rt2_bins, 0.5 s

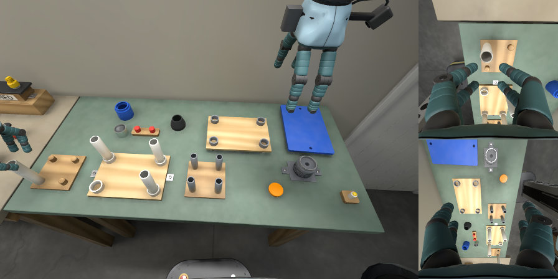R 425 -175 332, 0 0 -100, -100 9 0, 112, tips 19 -66 131, 19 66 131, -19 66 131, -19 -66 131. L 393 479 150, 0 -1 -100, 100 -9 0, 35, tips 19 26 131, 19 -25 131, -19 -25 131, -19 25 131. Base. Camera 126 -1 556, 60 -2 -80, -4 -100 0

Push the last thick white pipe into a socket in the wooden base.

0 128 128 128 128 128 128 0 128 128 128 128 128 128 128 128 128 128 128 128 128 129 124 128 128 128 175 128 128 128 128 128 128 128 128 128 128 128 128 128 128 128
